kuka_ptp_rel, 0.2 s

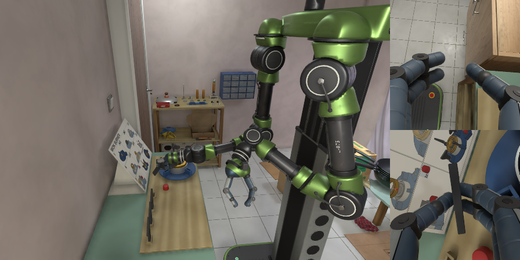R joints -8 -8 91 91 12 55, 600 -245 103, 66 -43 -61, -75 -39 -54, 2, tips 0 -8 144, 12 11 146, -12 11 146. L joints -47 -25 137 124 99 15, 292 219 231, 0 67 -74, 100 0 0, 26, tips 0 22 145, 12 -21 146, -12 -21 146. Torso joints 717. Base. Camera 519 831 784, -9 -91 -40, -99 10 0

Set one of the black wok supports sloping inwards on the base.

R: PTP_REL {A1 11.29, A2 -1.88, A3 3.54, A4 -8.00, A5 -17.94, A6 8.29}
R: GRIP(0.6)
L: PTP_REL {A1 -0.05, A2 0.02, A3 -0.01, A4 -0.02, A5 0.04, A6 0.01}
L: GRIP(26.1)
